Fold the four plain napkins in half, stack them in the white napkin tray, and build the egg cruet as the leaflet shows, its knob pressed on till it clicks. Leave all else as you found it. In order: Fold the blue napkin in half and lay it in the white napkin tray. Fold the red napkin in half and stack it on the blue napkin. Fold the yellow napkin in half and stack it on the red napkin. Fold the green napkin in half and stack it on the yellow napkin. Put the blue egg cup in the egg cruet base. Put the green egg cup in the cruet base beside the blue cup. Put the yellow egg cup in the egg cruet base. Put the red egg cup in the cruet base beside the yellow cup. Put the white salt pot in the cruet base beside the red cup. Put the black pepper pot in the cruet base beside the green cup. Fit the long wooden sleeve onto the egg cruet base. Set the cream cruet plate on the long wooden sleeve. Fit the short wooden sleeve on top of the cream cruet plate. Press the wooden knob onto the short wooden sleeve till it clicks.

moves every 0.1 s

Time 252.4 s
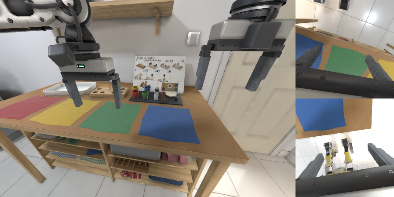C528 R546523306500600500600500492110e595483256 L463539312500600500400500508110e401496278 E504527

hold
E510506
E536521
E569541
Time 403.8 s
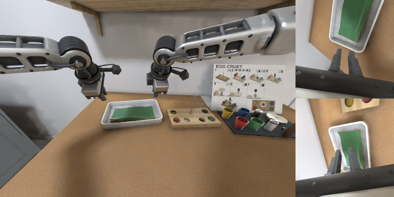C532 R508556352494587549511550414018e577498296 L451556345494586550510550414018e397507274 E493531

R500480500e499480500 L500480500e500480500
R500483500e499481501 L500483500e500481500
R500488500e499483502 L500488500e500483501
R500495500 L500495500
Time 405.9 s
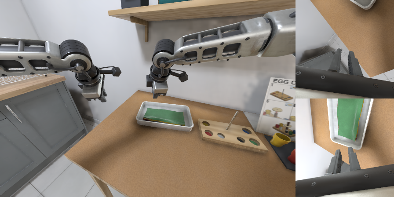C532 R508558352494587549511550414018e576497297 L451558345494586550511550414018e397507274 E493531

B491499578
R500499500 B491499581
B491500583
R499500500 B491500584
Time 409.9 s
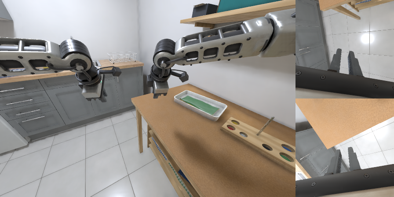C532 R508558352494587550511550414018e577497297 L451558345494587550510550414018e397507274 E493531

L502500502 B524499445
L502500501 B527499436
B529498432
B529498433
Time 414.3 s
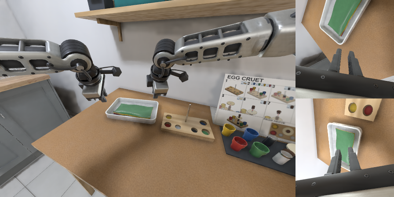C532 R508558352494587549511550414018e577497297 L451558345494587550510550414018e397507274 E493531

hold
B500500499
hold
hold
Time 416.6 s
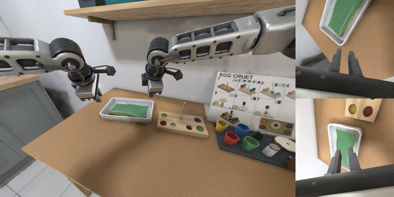C532 R503558352492587549514550415018e573497300 L446558343492587549514550415018e395507270 E491532

E408520
E404521
E421517
hold
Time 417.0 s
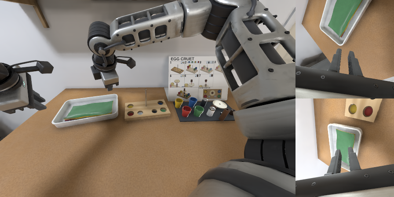C538 R453556344473587542547550427018e539495324 L405556313473587542547550427018e387505226 E467537

hold
hold
hold
hold
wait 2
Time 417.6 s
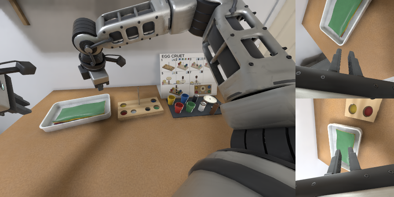C538 R448555342471587540551550430018e534495326 L401555309471587541550550429018e387504221 E465538

R503501501498499498540
R507503503496498497540
R512505505494496495524
R516506506492495493500
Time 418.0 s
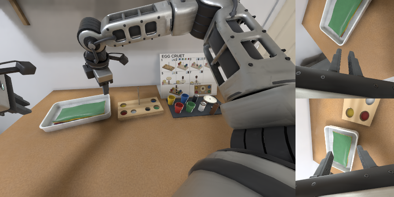C538 R451557343474591533556542429059e536496327 L401555309471587541550550429018e387504220 E465538

R517506507492495492500
R517507507492495492500
R516507507491495492500
R516506507491495492500
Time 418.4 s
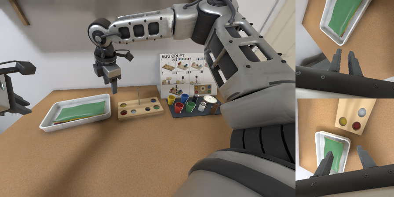C538 R458560346483597519566525429059e539500329 L401555309471587541550550429018e387504220 E465538

R517506507492495492500
R517506507492495492500
R517506507491495492500
R516506506492495492500
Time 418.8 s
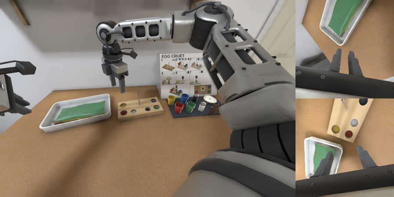C538 R466562349494600506573508432059e540503331 L401555309471587541550550429018e387504220 E465538

R513504505494496493500
R510503504495497495500
hold
hold
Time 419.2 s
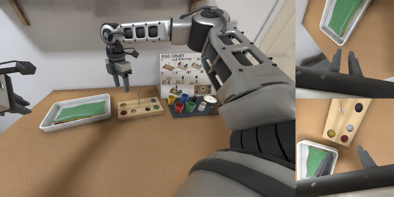C538 R469563351500600500576500435059e539505332 L401555309471587541550550429018e387504220 E465538

R500500500
hold
R502500500
R507501502500499500500
R515503505500498500500
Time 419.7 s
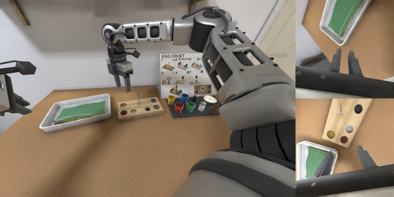C538 R471564351500600500576500436059e540505332 L401555309471587541550550429018e387504221 E465538

R524505508500497500500e522500500
R530505509500497500500
R533505509500496500500
R534506510500496499500
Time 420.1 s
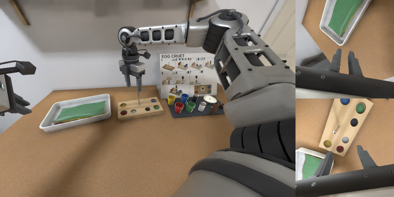C538 R484566355500600500580500440059e551507332 L401555309471587541550550429018e387504220 E465538

R534506511500496499500
R534506510500496500500
R534506510500496500500
R533506510500496500500
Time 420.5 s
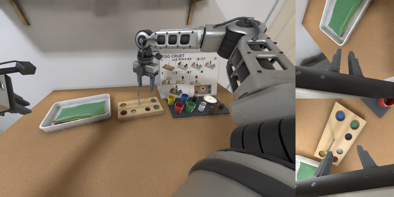C538 R497568359500600500583500444059e563511331 L401555309471587541550550429018e387504220 E465538

R526505508500497499500
R519503506500498499500
R510501503
hold
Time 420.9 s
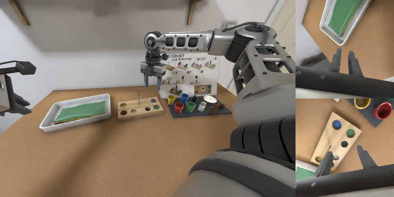C538 R505570361500600500585500447059e570513329 L401555309471587541550550429018e387504220 E465538

hold
hold
R507502502
R516504504
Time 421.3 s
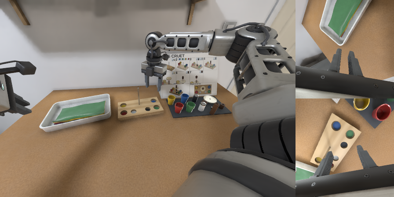C538 R507570362501600500585500447059e571513329 L401555309471587541550550429018e387504221 E465538

R526506507e519505493
R533507509e522507491
R536508510
R536509510
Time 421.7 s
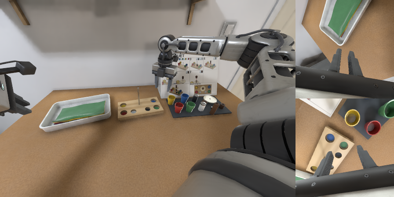C538 R521573366500600500585500447059e580517326 L401555309471587541550550429018e387504220 E465538

R536508510
R536508510500500500500
R536508510
R536508510
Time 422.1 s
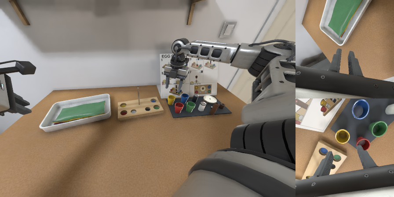C538 R537577370500600500585500447059e588523321 L401555309471587541550550429018e387504220 E465538

R536508509
R536509509
R536509510
R535508510
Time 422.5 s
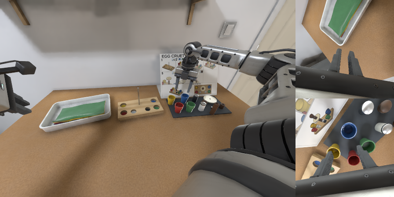C538 R550580373500600500585500447059e595528316 L401555309471587541550550429018e387504220 E465538

R529506508
R520505505
R510503503
hold
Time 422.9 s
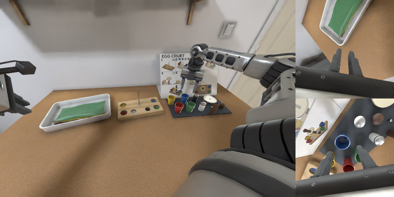C538 R560582376500600500585500447059e597530314 L401555309471587541550550429018e387504220 E465538

R500499500
R500499500
R500500500
R500503501
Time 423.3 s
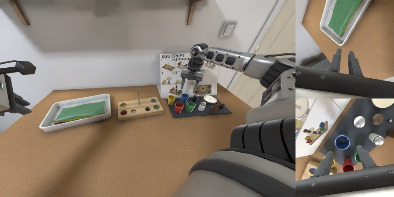C538 R560582376500600500585500447059e597530314 L401555309471587541550550429018e387504220 E465538

R500507502
R501510503
R501513504
R501514504
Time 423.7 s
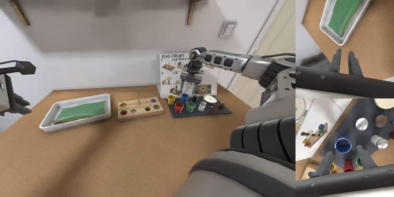C538 R560587377500600500585500447059e596530315 L401555309471587541550550429018e387504220 E465538

R500515504
R500515503
R500515502
R500515500
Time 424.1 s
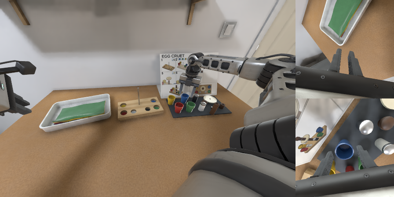C538 R560593378500600500585500447059e595530316 L401555309471587541550550429018e387504220 E465538

R500514500
R500512500
R500508500
R500504500
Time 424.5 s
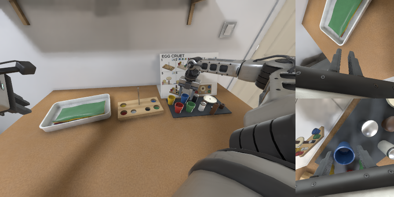C538 R560598378500600500585500447059e595531316 L401555309471587541550550429018e387504220 E465538

R500501500
hold
hold
R500500500500500500497
hold
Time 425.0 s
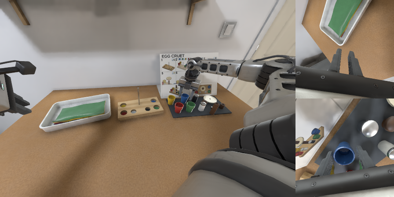C538 R560598378500600500585500447056e595531316 L401555309471587541550550429018e387504220 E465538

R500500500500500500497
hold
R500500500500500500497
hold
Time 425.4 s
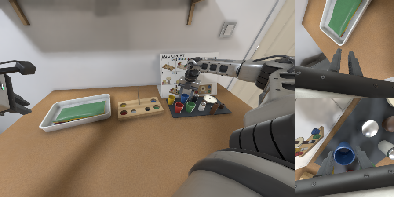C538 R560598378500600500585500447050e595531316 L401555309471587541550550429018e387504220 E465538

R500500500500500500497
hold
R500500500500500500497
hold
R500500500500500500497
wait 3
R500496500
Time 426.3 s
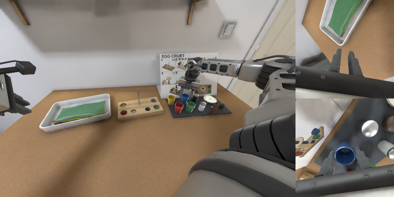C538 R560598378500600500585500447046e595531316 L401555309471587541550550429018e387504220 E465538

R500490500
R500484500
R500480500
R500478500
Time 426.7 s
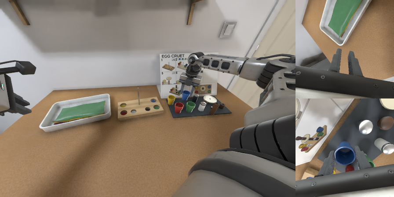C538 R560591378500600500585500447046e595530316 L401555309471587541550550429018e387504220 E465538

R500478500
R500479500
R500480500
R500483500
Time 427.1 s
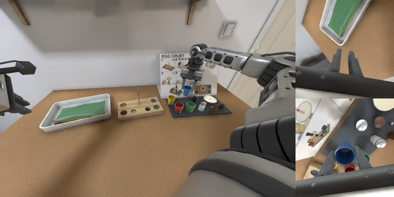C538 R560582378500600500585500447046e596529316 L401555309471587541550550429018e387504220 E465538

R500488500
R500493500
hold
hold
hold
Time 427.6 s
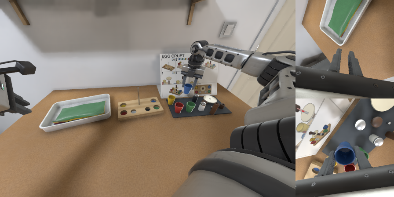C538 R560579378500600500585500447046e596529316 L401555309471587541550550429018e387504220 E465538

R491500499
R481500499
R473499499
R469499498
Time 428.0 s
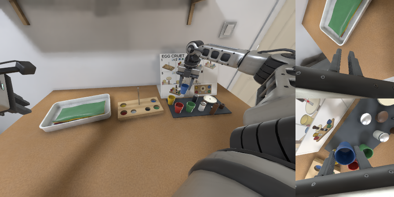C538 R554579378500600500585500447046e593528318 L401555309471587541550550429018e387504220 E465538

R466499497
R465499497
R464499498
R464501498
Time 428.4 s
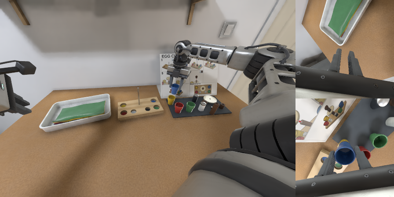C538 R539579377500600500585499447046e586525323 L401555309471587541550550429018e387504221 E465538

R464503498
R464506498
R465508499e478493511
R467510499
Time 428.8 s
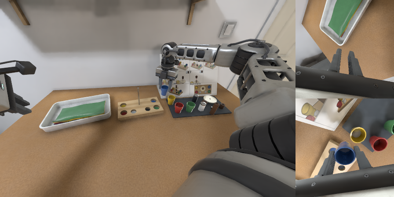C538 R523582376501600500585499447046e577522328 L401555309471587541550550429018e387504220 E465538

R470512499
R473514498
R477514498
R482513498
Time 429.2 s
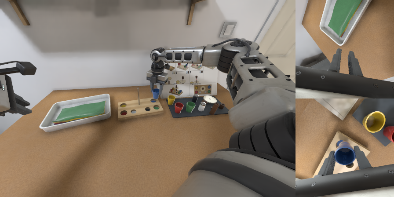C538 R511587376501600500585499447046e568523332 L401556309471587541550550429018e387504221 E465538

R490508499
hold
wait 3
R500500500
R500502501
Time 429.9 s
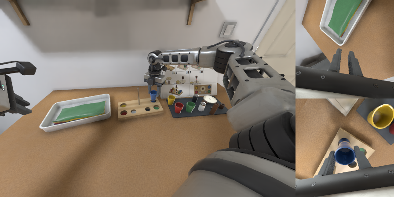C538 R509589375500600500585500447046e566523333 L401556309471587541550550429018e387505220 E465538

R500504501
R500505501
R500505501
R500505501
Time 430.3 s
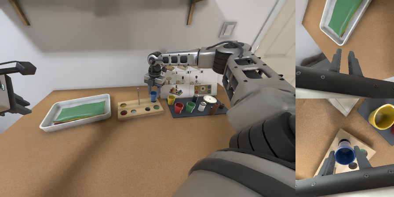C538 R509591376500600500585500447046e566524333 L401556309471587541550550429018e387505220 E465538

R500505500
R500505500
R500504500
R500504500
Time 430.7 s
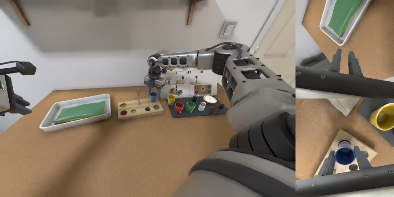C538 R509593376500600500585500447046e565525333 L401556309471587541550550429018e387505221 E465538

R500505500
R500505500
R500505500
R500505500
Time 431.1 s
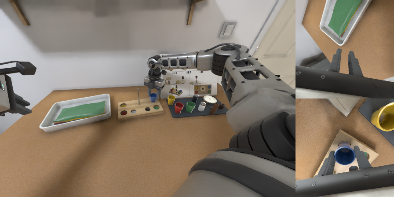C538 R509596376500600500585500447046e565525334 L401556309471587541550550429018e387505220 E465538

R500504500
R500503500
hold
R500500500
hold
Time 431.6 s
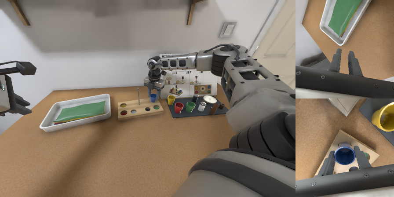C538 R509596376500600500585500447046e565526334 L401556309471587541550550429018e387505221 E465538

hold
hold
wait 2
R500500500500500500515
hold
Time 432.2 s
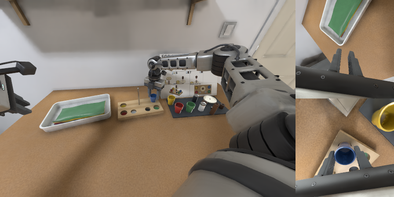C538 R509596376500600500585500447060e565526334 L401556309471587541550550429018e387504221 E465538

hold
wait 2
R500497500
R500494500
R500489500
